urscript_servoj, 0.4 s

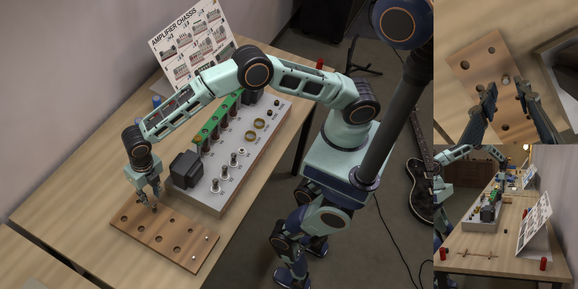R joints -37 57 17 65 -17 61 68, 469 458 931, 0 -1 -100, -21 -98 1, 35. Torso joints 414. Base. Camera -54 912 2040, 32 -52 -79, -85 -52 0
servoj([-0.6510, 0.9986, 0.3022, 1.1305, -0.2983, 1.0575, 1.1845])
rq_move(191)
set_torso([0.414])
set_base([0.000, 0.000, 0.0000])

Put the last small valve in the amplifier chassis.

servoj([-0.6574, 1.0392, 0.2901, 1.1429, -0.3039, 1.0037, 1.1908])
rq_move(176)
